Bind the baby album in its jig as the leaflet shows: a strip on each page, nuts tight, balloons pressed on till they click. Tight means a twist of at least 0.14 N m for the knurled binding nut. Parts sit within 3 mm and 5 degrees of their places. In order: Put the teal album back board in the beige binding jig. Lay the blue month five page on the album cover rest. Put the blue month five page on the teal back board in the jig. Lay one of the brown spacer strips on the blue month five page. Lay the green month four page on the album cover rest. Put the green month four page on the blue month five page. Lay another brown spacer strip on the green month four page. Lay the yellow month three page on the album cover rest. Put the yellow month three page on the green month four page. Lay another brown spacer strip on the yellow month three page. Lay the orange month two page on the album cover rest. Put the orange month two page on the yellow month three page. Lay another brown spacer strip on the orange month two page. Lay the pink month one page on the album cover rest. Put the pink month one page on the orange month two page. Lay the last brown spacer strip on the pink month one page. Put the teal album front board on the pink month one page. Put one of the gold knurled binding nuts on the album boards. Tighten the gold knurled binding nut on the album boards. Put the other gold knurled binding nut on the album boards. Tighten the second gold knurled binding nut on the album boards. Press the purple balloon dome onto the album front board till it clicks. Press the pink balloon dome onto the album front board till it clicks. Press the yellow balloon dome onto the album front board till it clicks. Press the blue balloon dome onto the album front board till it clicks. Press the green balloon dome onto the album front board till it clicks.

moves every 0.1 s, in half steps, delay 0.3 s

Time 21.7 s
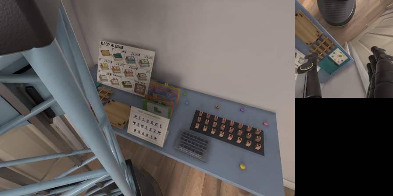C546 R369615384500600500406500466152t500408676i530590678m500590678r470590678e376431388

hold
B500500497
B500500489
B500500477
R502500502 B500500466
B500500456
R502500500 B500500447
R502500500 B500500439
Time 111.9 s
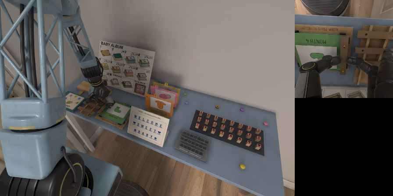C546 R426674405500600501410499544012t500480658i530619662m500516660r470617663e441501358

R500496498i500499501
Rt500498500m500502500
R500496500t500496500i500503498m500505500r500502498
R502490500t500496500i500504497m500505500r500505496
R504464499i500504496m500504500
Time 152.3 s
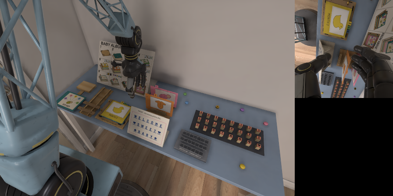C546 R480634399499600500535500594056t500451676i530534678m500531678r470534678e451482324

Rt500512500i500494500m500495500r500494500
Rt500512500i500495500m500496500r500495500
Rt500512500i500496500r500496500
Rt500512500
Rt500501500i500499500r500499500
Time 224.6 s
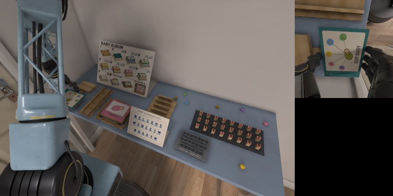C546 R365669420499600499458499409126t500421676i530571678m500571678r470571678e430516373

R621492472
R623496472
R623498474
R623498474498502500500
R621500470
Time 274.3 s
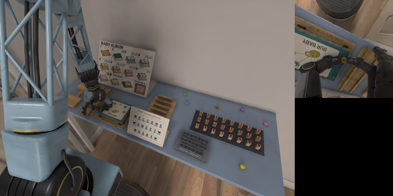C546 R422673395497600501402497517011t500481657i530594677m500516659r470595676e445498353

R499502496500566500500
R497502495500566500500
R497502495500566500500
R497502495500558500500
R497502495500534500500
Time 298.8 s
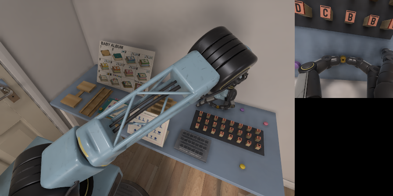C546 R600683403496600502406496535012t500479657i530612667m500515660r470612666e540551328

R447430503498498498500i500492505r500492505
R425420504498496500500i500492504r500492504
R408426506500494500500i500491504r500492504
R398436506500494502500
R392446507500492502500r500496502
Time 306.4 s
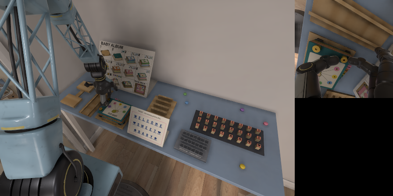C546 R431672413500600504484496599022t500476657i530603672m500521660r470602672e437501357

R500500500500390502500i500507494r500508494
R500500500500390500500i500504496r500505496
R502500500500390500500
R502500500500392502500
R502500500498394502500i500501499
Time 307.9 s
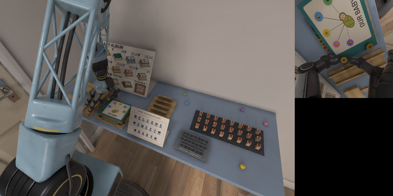C546 R431672413498600498415497447020t500477658i530624657m500520660r470625657e468508358

R500500500502606500500t500505497i500495505m500490495r500494505
R500500500502608500500t500508496i500493506m500488494r500491508
R500500498500610500500t500506497i500492506m500490496r500492507
R498500498500610500500t500505498i500492506m500492497r500492506
R498500498500610498500i500492506
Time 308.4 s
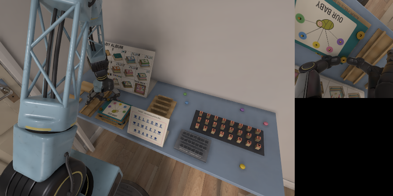C546 R431672413496600501401496515013t500480657i530622659m500516659r470621660e456503358

R498502498500612498500t500506498i500492505
R500502500500614500500t500503499i500492505m500495498r500502498
R500502500500614500500i500495503m500496499r500506495
R500502500500614498500t500502499i500501500r500508494
R498502500498614498500i500503498r500509494
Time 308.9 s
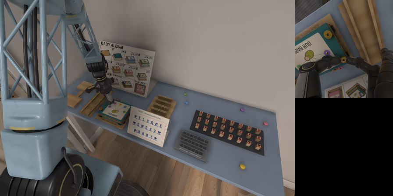C546 R431672413499600504464496593013t500480657i530609669m500517659r470607671e438500357

R498502498500614500500
R500502498500614500500m500496498r500505496
R500502498500612498500t500501500i500500501m500499500r500499500
R498502500498604498500t500499500i500499501m500501500r500496503
R498502498500534498500r500499501
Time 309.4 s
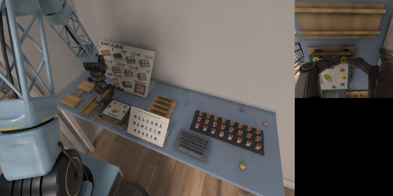C546 R431672414502600503565497576013t500480657i530609669m500517660r470613667e421501357

R500504498500446500500t500498500
R502502498500396500500t500498500m500501500
R500500498500384500500t500497500m500502500
R498500498498384500500
R500500498498384502500
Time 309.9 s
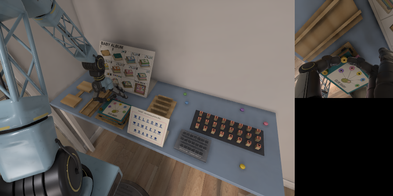C546 R431672413503600502582496557016t500479657i530608670m500519660r470609670e419502357

R502500500500384502500
R502498500500384502500i500505496r500505496
R500498500500384502500i500511492r500508494
R502500500500386502500i500513491m500501500r500510492
R502502500500388502500i500510493r500508494
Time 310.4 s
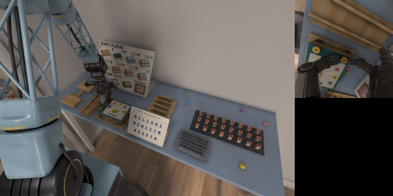C546 R431672413500600504486496599020t500477657i530608669m500521660r470609670e437501357

R502500500498388500500i500506495
R500500500498390500500r500505496
R500500500500392502500i500502498r500505496
R502500500500392502500i500504496r500505495
R502502500500394502500r500505495
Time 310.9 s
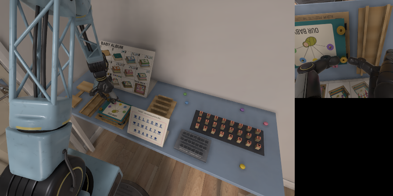C546 R431672413498600501406497535021t500477657i530622659m500521660r470617663e455503358

R500502502500428500500t500503500i500503497m500498500
R500500500500510500500t500505500m500495500
R498498500500578500500
R498498500500606500500t500499500m500499499
R498500498500612500500t500502498i500502498m500496497r500503497
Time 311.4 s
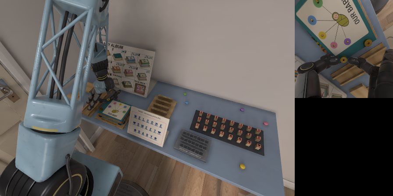C546 R431672413497600499410497456020t500478657i530621660m500521660r470619662e466507358

R498500498500612500500t500505497i500498502m500491495r500499501
R498500500500610498500t500507497i500494505m500489495r500496503
R500500500500610498500i500493505m500491497r500494504
R500500498500610498500i500493505m500492498r500495504
R500502498500612500500m500492497r500493505
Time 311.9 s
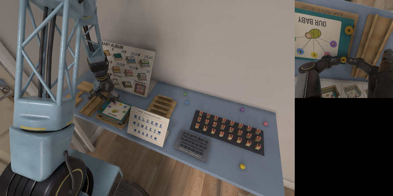C546 R431672413497600502414496551013t500480657i530619662m500516658r470617664e450502358

R498502498500614500500t500507497i500494504m500491496r500493504
R498502500500616498500i500494504r500497502
R498502500500616498500i500494504r500497502
R498502500500614498500i500495503r500495503
R498502500500614498500t500505498m500493497r500496502
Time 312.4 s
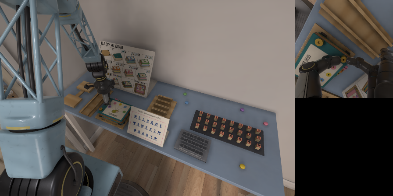C546 R431672413500600503503497600012t500481657i530609669m500516659r470607671e432501357

R498502500500614498500t500502499i500501500m500497499r500501500
R498502500500610498500t500499500i500503498m500499500r500505497
R498502500500544500500m500501500
R498502500500454500500t500499500i500501499
R502502498500400500500t500498500
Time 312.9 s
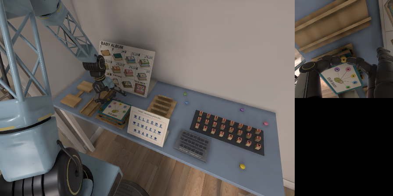C546 R431672414503600502589496545013t500481657i530605672m500517659r470606671e414503357

R500502498498384500500t500497500m500502500
R500502498498382500500t500497500
R500500498500384502500m500502499
R500500498500384502500m500501500
R502498500500384502500
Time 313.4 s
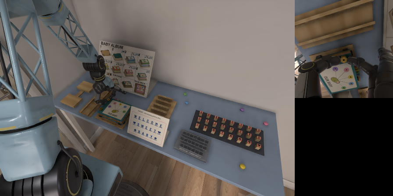C546 R431672414502600503551496586018t500478657i530607671m500519659r470608670e426501357

R500500502500386502500
R502500500500386502500i500505497r500504497
R502500500500386500500i500511492r500510493e562508503
R502500500500388500500i500512491m500500501r500512491
R500500500498390502500t500500501i500511491m500501501r500511491
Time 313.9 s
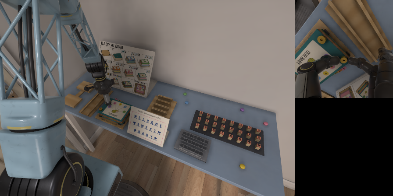C546 R430672413498600503448496585020t500477657i530607671m500521659r470608670e445501357

R502500498498392502500i500508493
R502500500500392502500r500505496
R500502500500394500500i500503497
R502500502500408500500r500505496
R500500500500448500500
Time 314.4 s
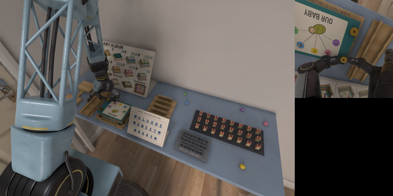C546 R431672413497600500400497497021t500477658i530622659m500521660r470619662e462506358

R500500500500484500500
Ri500501500
Rr500502498
Rt500503500m500498500r500502498
R500498498500506500500t500505500m500495500
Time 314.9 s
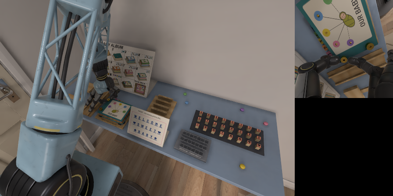C546 R431672413498600498416497446021t500477658i530624657m500521660r470623659e469508359

R500498498500522500500
R500498498500558500500t500501499i500499501m500497499r500502498
R500500498500590500500t500503498i500496503m500494497r500499501
R498500500500604500500t500506496i500493506m500489494r500495504
R498500500500608500500t500507496i500493506m500489494r500492506
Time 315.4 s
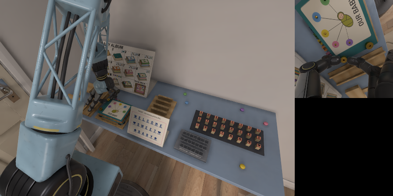C546 R431672413497600499410497457015t500480658i530625657m500518660r470622659e466507358

R500498500500610500500t500508496i500492506m500489494r500491507
R500500500500610498500t500507497i500492506m500490495r500492506
R500500500500610498500i500492506r500492505
R498498500500612498500t500506498i500492505m500491496r500494504
R498500498500614498500i500492505r500495503
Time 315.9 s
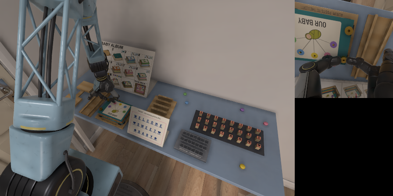C546 R431672413497600502415496552012t500481657i530615665m500516659r470614666e450502358

R500500498502614498500t500505498m500492497r500494503
R500500500502614498500t500504498i500494503m500493497r500495503
R500500500500614500500i500494503r500496502
R500500500500614500500t500503499m500494497r500496502
R500500500500614498500t500502499i500496502m500495498r500498501
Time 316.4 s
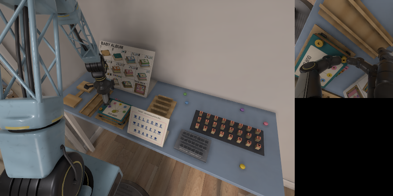C546 R431672413500600504504496600012t500481657i530605672m500517660r470603673e432501357

R498500500500614498500t500501499i500499500m500498499r500501500
R498502500500608498500t500500499i500502499m500499500r500502499
R500502498500538500500t500499500m500500499
R500500498500448500500t500499500m500501500
R502500498500396500500t500498500
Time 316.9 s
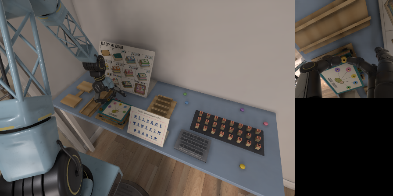C546 R431672413503600502590497543013t500481658i530599675m500518660r470601674e414503357

R500500498500384500500t500497500m500502500
R498502500500382500500t500496500m500503500
R500500500500382502500t500497500
R502498500500384502500
R502498500500386502500i500511493r500511493
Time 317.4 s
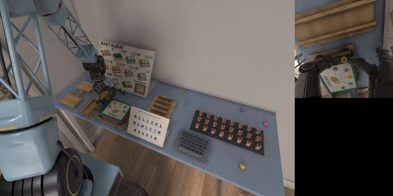C546 R431672413502600503550496587018t500479657i530601673m500520660r470602673e426501357

R500500500500384500500i500516490r500515490
R502500500500384500500t500500501i500516489r500516489
R502500500498388502500i500513490r500513490
R502500500498390502500i500508493r500509493
R502502500500390502500
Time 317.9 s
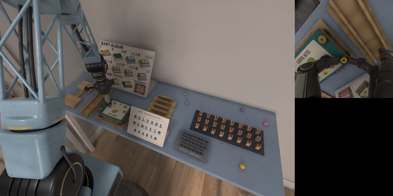C546 R430672413499600504445496584022t500476657i530614666m500522660r470613666e445501357

R500500500500390502500i500503498r500503498e558516504
R500500500500392500500
R500500500500394500500i500501499
R502500500500428500500t500503500m500497500r500501499
R502500500500510500500t500505500m500495500
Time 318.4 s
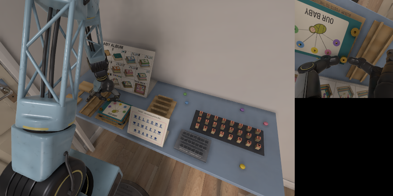C546 R431672413497600500400497494022t500476658i530624657m500522660r470624658e462505358

R498500500500578500500m500495500
R496500499500606500500t500501499i500500501m500498499
R500500498500612500500t500503498i500495504m500494497r500499501
R498500498500612500500t500506496i500493506m500490494r500495504
R498500498500612500500t500507496i500490508m500488494r500491507
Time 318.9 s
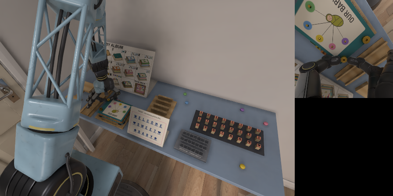C546 R431672413497600500401497490015t500479658i530625657m500518660r470623659e459505358

R500500500500610500500t500508496i500493505m500489495r500491507
R500500500500610498500i500496503r500492506
R498500498500612498500i500499501r500492505
R498500498500614498500t500507497i500501500m500490496r500492505
R498500500500616498500t500506497m500491496r500493504
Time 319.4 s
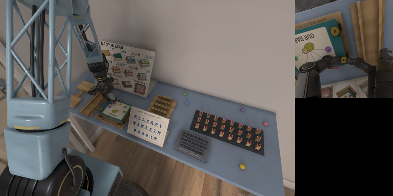C546 R431672413498600503442496581012t500481657i530609670m500516659r470614666e443501358

R498500500500616498500t500505498i500499500r500492504
R498500500500616498500m500492497r500493504
R500500500500614498500t500504498m500494497
R498500500500612498500t500502499m500497499r500501500
R498502500500608498500t500499500i500505497m500500499r500504498
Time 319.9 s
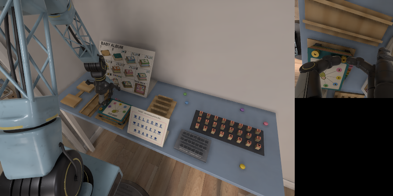C546 R431672413501600503545497589012t500481657i530606672m500517659r470602673e424501357

R498502500500544500500m500500499
R500502500500456500500m500500499
R502500498500400500500t500498500m500500499
R500500498500384500500t500497500m500502500
R500500498500382500500t500496500m500503500
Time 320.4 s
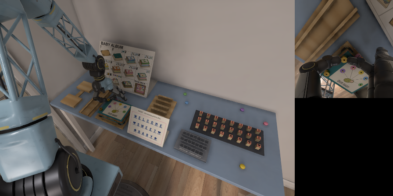C546 R431672413503600501592497538015t500480657i530606672m500519660r470603673e415503357

R500500498500384502500t500497500
R500500500500384502500i500503498m500501500r500503498
R502500500500384502500i500508494r500512492
R502500500498386502500i500507495m500500501r500514490
R502500500498386502500i500512490r500514490
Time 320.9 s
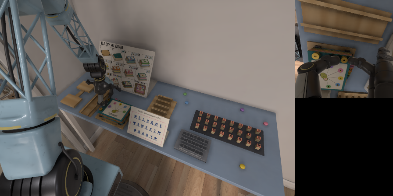C546 R430672413501600504510496599021t500477657i530607671m500521659r470604672e433501357

R502500500500386502500t500500501i500511491r500510492
R502500500500388502500i500508493r500507494
R502500500500390500500i500505496
R500500500500392500500
R500500500500392502500i500505495
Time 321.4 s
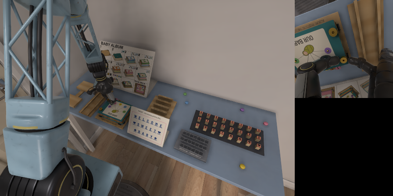C546 R431672413497600502417497555022t500476658i530616665m500522660r470621660e452503358

R502500500498394502500i500505496r500501499
R502500500500408500500i500505496
R500500500500448500500
R500500500i500505496
hold
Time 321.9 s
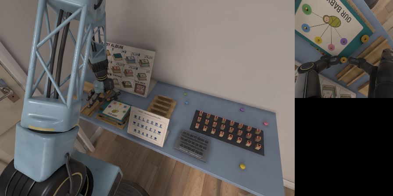C546 R431672413497600498409497459022t500476658i530618663m500522660r470624657e468508359

Ri500503497
Rt500502500m500497500
R498498498500504500500t500505500i500501499m500495500
R498498498500520500500m500495500
R498498498500558500500t500501499i500499500m500498499r500500501
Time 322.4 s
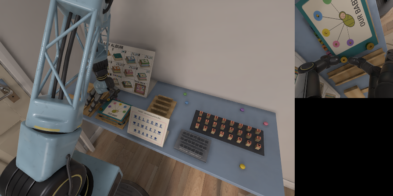C546 R431672413497600498416497446022t500476658i530624657m500522660r470625657e469508359

R500500500500590500500t500503498i500495504m500494497r500495504
R498500500500604500500t500506496i500493506m500490494r500493506
R500500500500608500500t500507496i500492506m500488494r500490508
R500500498500610498500t500508497i500492506r500493505
R500500498500610498500t500507497i500492506r500496503
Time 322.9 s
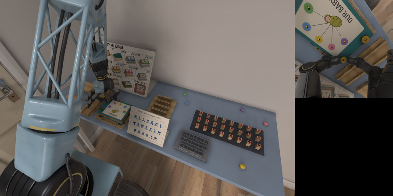C546 R431672413497600499400497492014t500480658i530622659m500517659r470621660e460505358

R498500498500610498500i500492505m500490496r500499501
R498500498502612498500t500506497i500492505m500491496r500501500
R498500498502614498500t500505498i500492505m500492497
R498500498500614500500t500504498i500492505m500493497
R498500500500614500500i500492504
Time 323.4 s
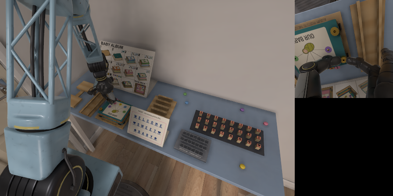C546 R431672413498600503443497582012t500481657i530609668m500516659r470608670e442501358

R498500500500614498500t500503499i500491504m500494497
R498500498500614498500t500502499m500495498
R498502498500614500500i500500501m500496498r500502499
R498502498500614500500t500501500i500502499m500498500r500501499
R498502498500608498500t500499500i500503499m500499500r500499500
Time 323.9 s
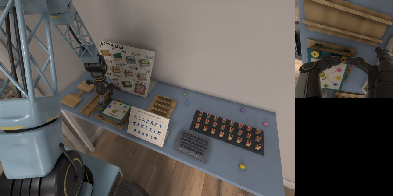C546 R431672413502600503545496589012t500481657i530597675m500517660r470608671e425501357

R498502498500538498500i500501499m500500499r500499500
R498502498498450500500t500499500m500500499r500499501
R500502498498398500500t500498500m500500499r500501500
R500500500500384500500t500497500m500502500
R498500498500382500500t500496500m500503500
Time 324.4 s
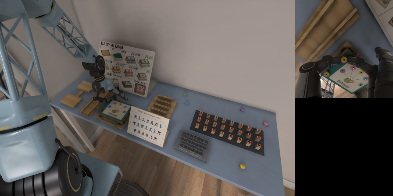C546 R431672413503600502592496540015t500480657i530599674m500519660r470607671e416502357

R500500498498382502500t500497500
R502500500498384502500t500499500m500501500
R502500500500384502500
R502500500500384502500i500512493r500508494
R502500500500386502500i500519489r500511491
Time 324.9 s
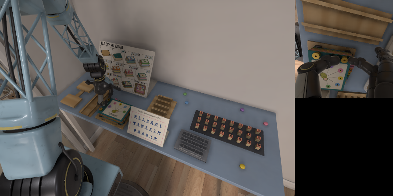C546 R430672413501600503508497600021t500477657i530599674m500521660r470608670e434501357

R502500500500388502500i500519488r500509493
R500500498500388502500t500500501i500514490
R500500500500390502500i500508493r500513489
R502500500498392500500r500512490
R502500500498392500500i500503498
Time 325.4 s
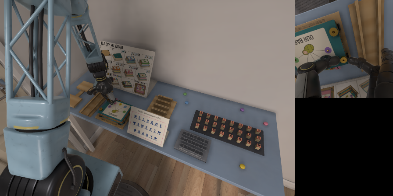C546 R431672413497600502416497554021t500477657i530617663m500521660r470613667e453503358

R500500500500394502500r500505496
R500500500500428502500t500503500i500501499m500497500
R500502500500510500500t500505500m500495500
R498502500500578500500m500495500
R498500500500606500500t500502499i500499501m500497499r500499501
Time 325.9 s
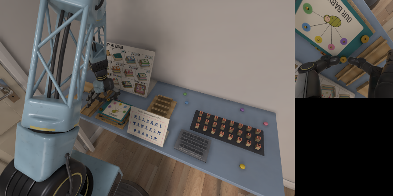C546 R431672413497600499409497459021t500477658i530625657m500521660r470624658e468508359

R500498498500612500500t500504497i500495505m500494496r500496504
R498500500500612498500t500507495i500493506m500489493r500493506
R498500500500612498500i500493506r500492507
R498500500502610498500t500508496i500492506m500489495r500492506
R500498498502610498500i500492506r500492506
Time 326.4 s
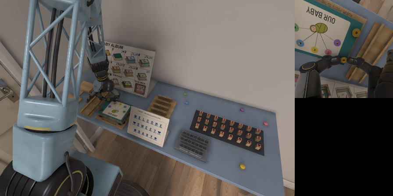C546 R431672413496600501405496532014t500480658i530622659m500517659r470622659e454503358

R498498498500612500500i500492506r500492506
R498500500500614500500t500507497i500492505r500492505
R498500500500616498500t500506497i500492505m500490495
R498500500500616498500m500491496r500498501
R498500500500616498500t500505498i500494503r500496502
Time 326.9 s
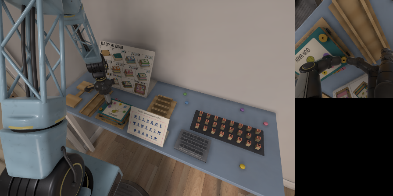C546 R431672413499600503481496598012t500481657i530611668m500517659r470611669e437501358

R500500500500614498500t500504498i500496502m500493497r500495503
R498500500500612498500t500502499i500499500m500497499r500498501
R498500500500608500500t500500499i500504498m500500499r500502499
R500500500500544500500t500499500m500500499
R500502498500456500500m500500499
